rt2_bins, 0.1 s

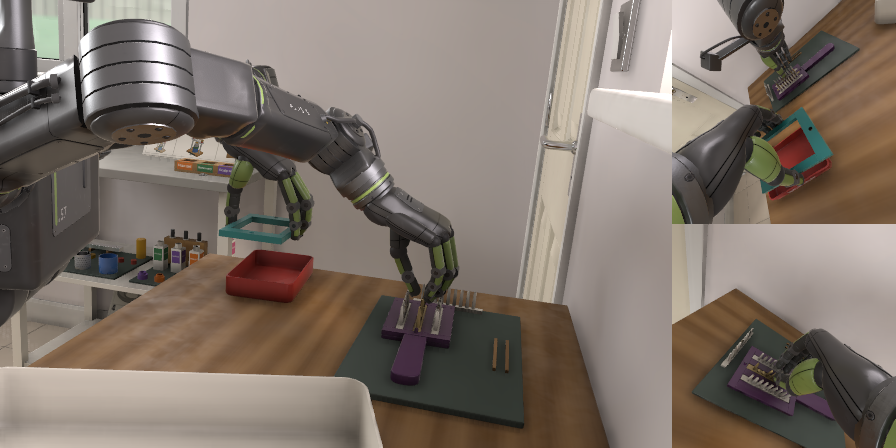R 594 -158 863, 14 7 -99, 96 -27 12, 5, tips 15 37 124, 21 56 125, 4 57 126, -12 57 122, -28 59 110. L 379 -39 901, 0 0 -100, -95 30 0, 83, tips 15 1 125, 21 -98 125, 4 -98 125, -12 -97 122, -28 -93 107. Base. Camera 420 -959 1137, 7 97 -24, 100 -5 7

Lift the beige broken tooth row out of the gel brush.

0 128 128 126 128 128 128 242 128 128 128 128 128 128 128 128 128 128 128 128 128 128 128 128 128 128 128 128 128 72 128 128 128 128 128 128 128 128 128 128 128 128 128 128 128 128 128 128
